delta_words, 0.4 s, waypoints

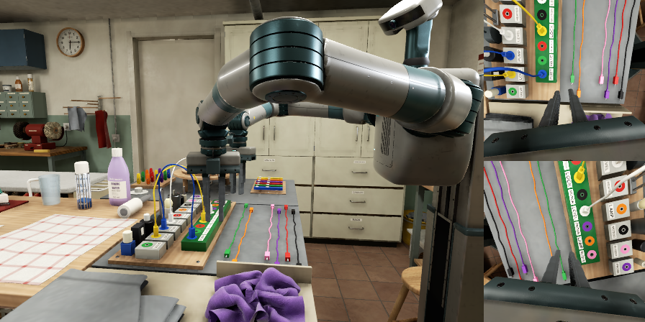R -17 291 1135, -2 100 -4, -88 0 47, 22. L -70 266 774, 0 100 5, 100 0 5, 22. Base. Camera 387, 0 16 99, 100 0 0

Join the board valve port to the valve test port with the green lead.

R right 19 down 16 away 54 tipaway 21 ccw 11 tipright 8 L right 36 down 21 away 14 tipnear 23 cw 6
